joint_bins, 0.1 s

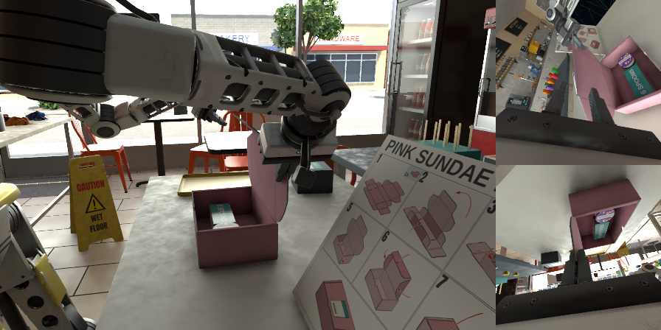R joints 81 35 -91 60 130 -67 -77, 565 -132 186, -1 69 -72, -100 0 2, 2. L joints 29 41 -15 97 103 -65 55, 510 161 267, 34 -89 -30, -39 16 -90, 40. Torso joints 449. Base. Camera 385 -688 357, 20 95 -25, 98 -21 -2

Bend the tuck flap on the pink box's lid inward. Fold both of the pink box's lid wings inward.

128 128 128 128 128 128 128 1 140 123 125 109 131 109 83 92 128 128 128 128
